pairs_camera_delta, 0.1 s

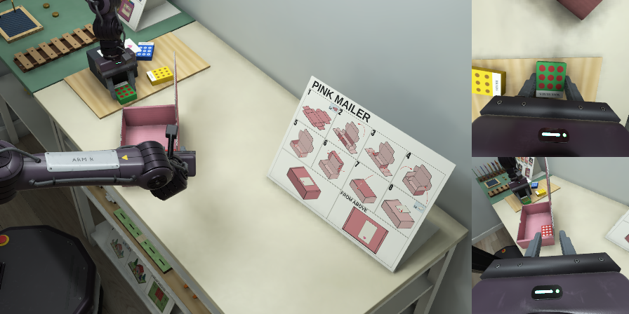R -148 -13 1504, -4 -29 96, 100 -1 4, 36. L -339 -199 1935, 11 79 60, -85 38 -36, 53. Base. Camera 2090, 0 -69 -73

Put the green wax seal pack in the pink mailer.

L: position x=+0 y=-16 z=-17 rotation rx=+0.0 ry=-0.2 rz=-0.2 grip=-15 | base forward=+0 left=+0 turn_left=+0.0
